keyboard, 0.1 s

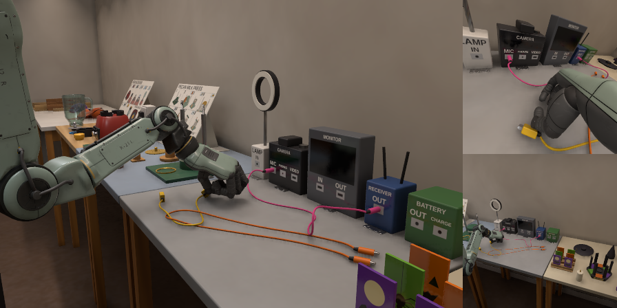R -20 337 987, 12 94 32, 97 -4 -25, 7, tips 22 37 129, 24 75 131, 8 52 90, -13 48 80. Base. Camera 346, 0 22 98, 100 2 0

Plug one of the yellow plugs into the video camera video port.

> a6 r2 w1 k1 l3 x1
